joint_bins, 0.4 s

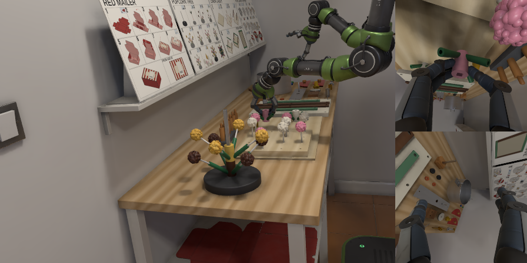R joints 37 -3 129 0 -107 0, 458 -507 308, 68 -52 -52, 41 -31 86, 126, tips 0 -75 146, 12 74 147, -12 74 147. L joints -25 4 88 -7 -45 -132, 537 -40 93, 8 -45 -89, 98 18 0, 20, tips 0 19 144, 12 -19 147, -12 -18 147. Torso joints 799. Base. Camera 191 1496 507, 38 -88 -29, -92 -36 -12

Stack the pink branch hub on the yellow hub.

128 128 128 128 128 128 255 128 128 128 128 128 128 128 128 128 128 128 136 128 120 127 11 128 128 128 128 128 128 128 128 128 128 128 128 128
